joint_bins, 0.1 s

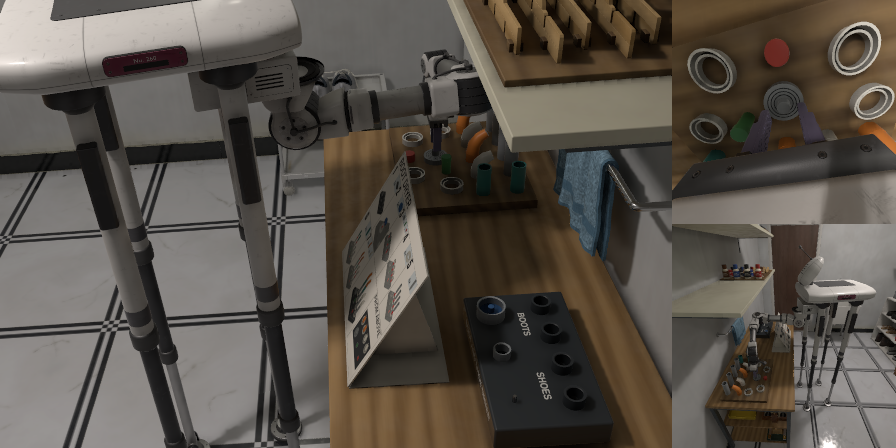R joints 15 95 -104 104 92 -75 100, 645 285 77, 0 0 -100, 20 98 0, 37. Torso joints 666. Base. Camera 47 -1393 1091, 15 80 -58, 97 -23 -7

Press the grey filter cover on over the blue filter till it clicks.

128 126 127 127 126 129 128 1 128 128 128 128
